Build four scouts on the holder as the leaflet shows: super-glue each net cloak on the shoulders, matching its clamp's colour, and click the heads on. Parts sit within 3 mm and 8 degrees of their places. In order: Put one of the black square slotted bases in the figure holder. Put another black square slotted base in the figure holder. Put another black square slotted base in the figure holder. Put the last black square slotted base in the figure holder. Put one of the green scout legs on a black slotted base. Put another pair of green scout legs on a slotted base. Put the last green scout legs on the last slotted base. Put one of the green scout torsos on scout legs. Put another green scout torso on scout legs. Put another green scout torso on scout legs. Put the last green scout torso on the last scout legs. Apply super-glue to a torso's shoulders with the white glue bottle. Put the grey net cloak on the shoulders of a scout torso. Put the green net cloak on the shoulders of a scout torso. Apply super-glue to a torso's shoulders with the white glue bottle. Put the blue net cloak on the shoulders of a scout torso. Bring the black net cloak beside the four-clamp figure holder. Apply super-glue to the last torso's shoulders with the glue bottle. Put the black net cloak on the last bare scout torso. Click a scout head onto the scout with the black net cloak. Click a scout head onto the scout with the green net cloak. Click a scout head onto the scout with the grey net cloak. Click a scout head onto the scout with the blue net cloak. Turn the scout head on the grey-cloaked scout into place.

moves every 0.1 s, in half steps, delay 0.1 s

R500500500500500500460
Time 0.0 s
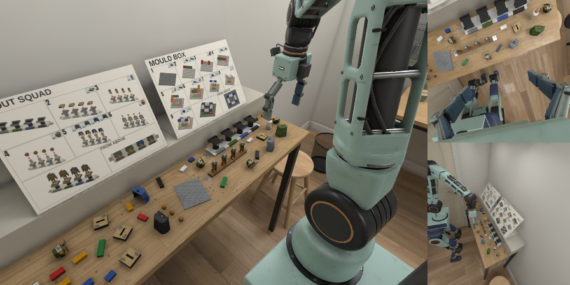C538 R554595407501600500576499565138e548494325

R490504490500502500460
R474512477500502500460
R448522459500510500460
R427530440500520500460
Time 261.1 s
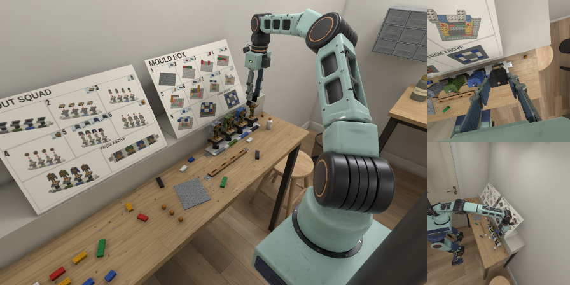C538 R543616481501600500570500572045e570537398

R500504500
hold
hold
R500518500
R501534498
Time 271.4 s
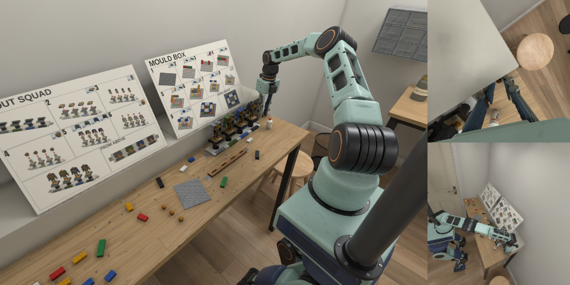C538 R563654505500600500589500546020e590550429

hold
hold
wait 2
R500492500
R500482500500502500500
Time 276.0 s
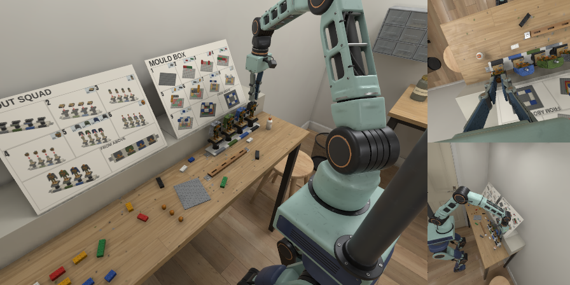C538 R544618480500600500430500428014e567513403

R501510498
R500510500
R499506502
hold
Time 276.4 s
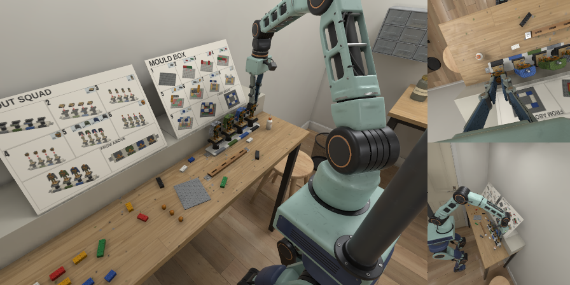C538 R544620480500600500430500428014e567514403

hold
hold
R500508500
R500514500
R500516500
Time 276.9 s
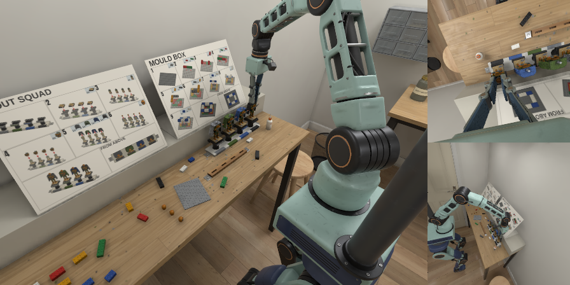C538 R544620480500600500430500428014e567514403

R500520500
R501514498
R501506498
hold
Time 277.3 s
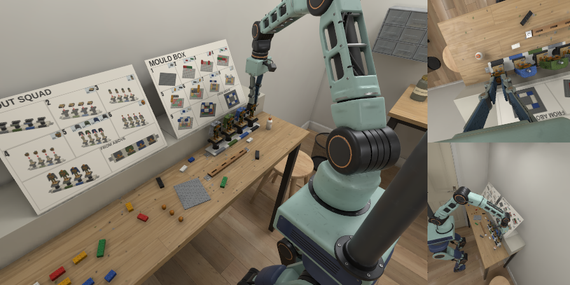C538 R544620480500600501430500428014e567514403

hold
R500498500
R500492500
R500492500
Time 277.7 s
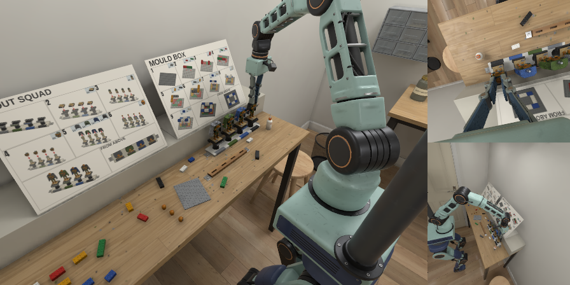C538 R544620480500600500430500428014e567514403

hold
hold
hold
R500504500498500499500
R499508502
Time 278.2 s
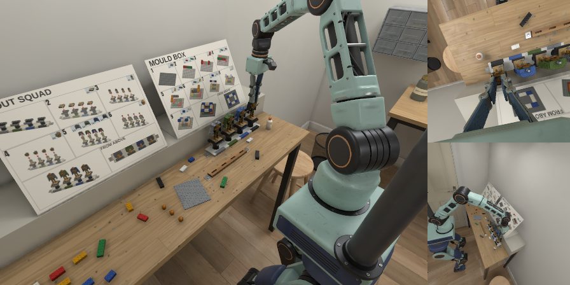C538 R544619480500600500430500428014e567514403

R499508502498500499500
R500506500500500500510
R498506499500500500509
hold
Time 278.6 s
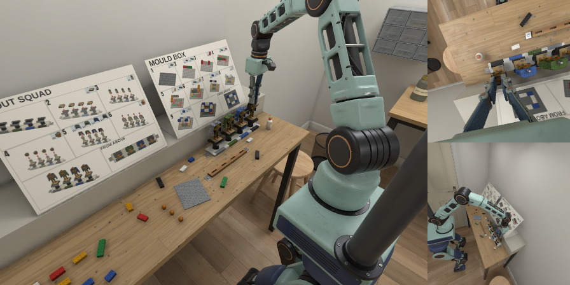C538 R544620480501600499430500428014e566515404

R500502500
hold
hold
hold
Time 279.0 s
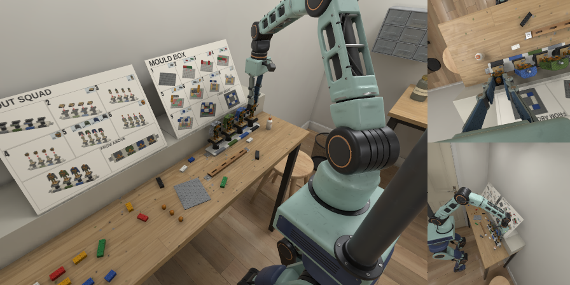C538 R544621480501600499430500428023e566515404

R500494500
R500486500
R500478500
R500470500
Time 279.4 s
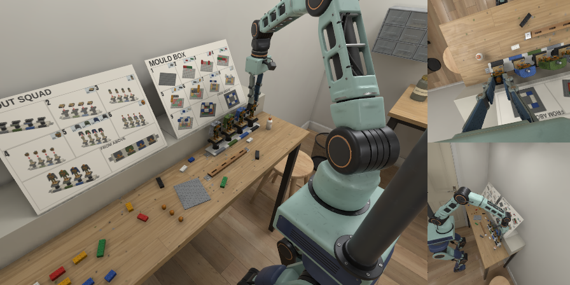C538 R544619480501600499430500428023e566514403

R500452500
R500432500
R500414500
R500404500e510486482
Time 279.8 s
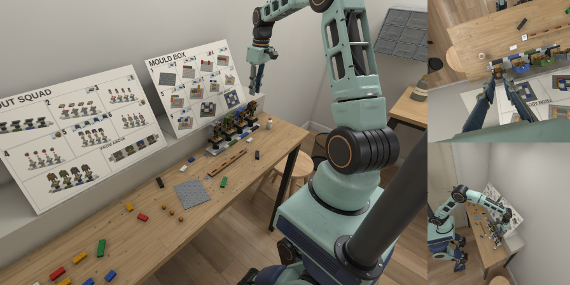C538 R544609480501600499430500428023e567512400

R500410500e511490488
R500424500
R500458500
hold
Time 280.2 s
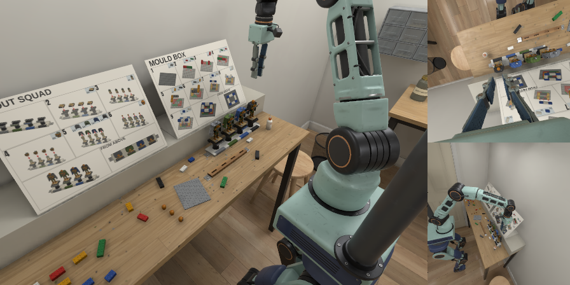C538 R544589480500600499430500429023e568509397

R500500500
hold
hold
R496502499500496500500
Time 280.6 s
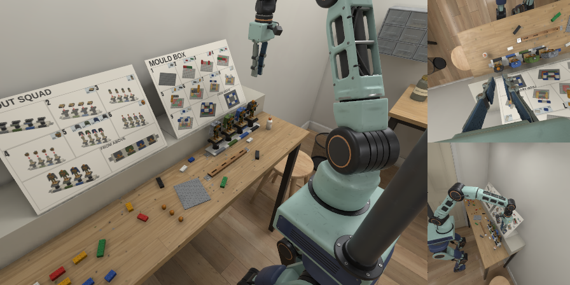C538 R544588480501600499430500429023e568509397

R486506495500490500500
R474512489500482500500
R458516483500472500500
R444520476500462500500e475498490
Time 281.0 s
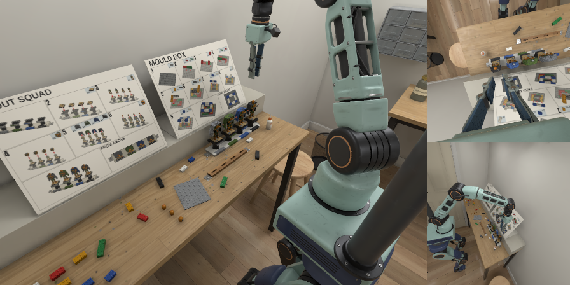C538 R540590478501600499438500422023e567509397

R431524469500452500500e468496487
R419528458502444501500e467496484
R412532448500436503500e465496480
R404536438499426502500e462498478
